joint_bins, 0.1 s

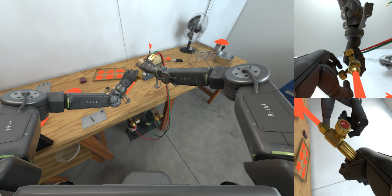R joints 95 22 -118 75 -74 -21 136, 701 29 1000, 80 32 -51, 5 82 58, 0, tips 19 54 91, 17 37 54, 4 35 54, -8 31 50, -18 30 47. L joints 81 40 -114 96 -76 -58 112, 633 76 1012, 98 -21 -5, 9 62 -78, 19, tips 14 -17 90, 14 -61 91, 5 -36 62, -8 -34 56, -18 -33 50. Torso joints 689. Base. Head 0 49. Camera 134 1 1357, 66 0 -75, 0 -100 0

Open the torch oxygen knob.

128 128 128 128 128 128 128 0 128 128 128 128 128 128 128 128 128 128 128 128 128 128 128 128 128 128 127 128 128 128 60 128 128 128 128 128 128 128 128 128 128 128 128 128 128 128 128 128 128 128 128 128
